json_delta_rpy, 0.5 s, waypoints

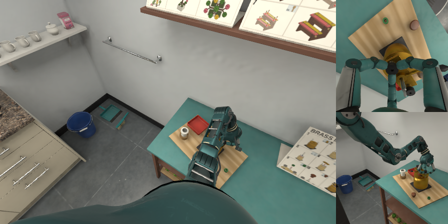R 556 -132 170, -1 1 -100, 2 100 1, 22, tips 0 -19 135, 17 10 135, -16 10 135. Base. Camera 101 27 918, 58 22 -78, 35 -93 0

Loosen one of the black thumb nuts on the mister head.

{"arm": {"position": {"x": -0.2, "y": -0.3, "z": 0.3}, "rotation": {"roll": -0.4, "pitch": -0.5, "yaw": -15.1}, "grip": 0.18, "thumb": {"thumb_x": 0.0, "thumb_y": -3.0, "thumb_z": -0.3}, "index": {"index_x": 1.9, "index_y": 1.5, "index_z": -0.5}, "middle": {"middle_x": -1.9, "middle_y": 0.5, "middle_z": -0.4}}}
